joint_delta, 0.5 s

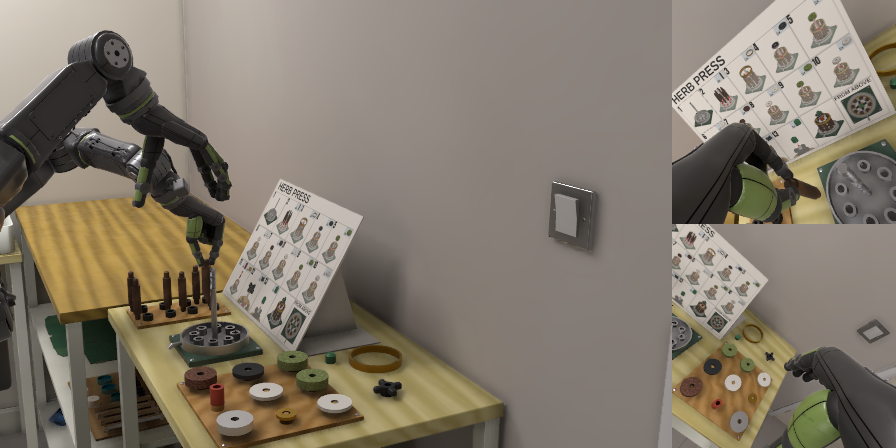R joints 14 127 33 100 -56 89 -153, 321 -331 370, 0 0 -100, 100 0 0, 96, tips 15 -12 123, 21 106 124, 4 106 125, -13 107 122, -28 104 102. L joints 122 20 -101 99 82 -79 83, 503 23 155, 1 -1 -100, -100 -7 -1, 1, tips 15 -34 125, 16 -55 126, 6 -45 63, -10 -42 56, -22 -42 51. Torso joints 290. Base. Camera -76 -1425 614, 50 83 -24, 86 -52 0

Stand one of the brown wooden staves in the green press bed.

R499503502499502499501500 L478335490347499485553499t501487495i502514495m500500500r499499499l500500499 B500500500
